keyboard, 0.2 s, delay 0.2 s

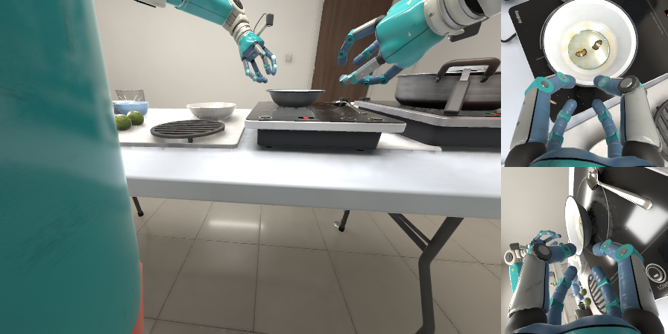R 196 -26 371, -24 40 88, -61 64 -46, 33, tips 0 -23 123, 23 0 123, 0 23 123, -23 0 123. L 50 -26 608, 52 80 -31, 13 -43 -89, 36, tips 0 25 123, 24 0 123, 0 -24 123, -24 0 123. Camera 875, 0 44 90, 100 0 0

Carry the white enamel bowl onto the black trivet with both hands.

R> a11 f15 w18 i3 j1 L> d5 f13 s7 i1 j1
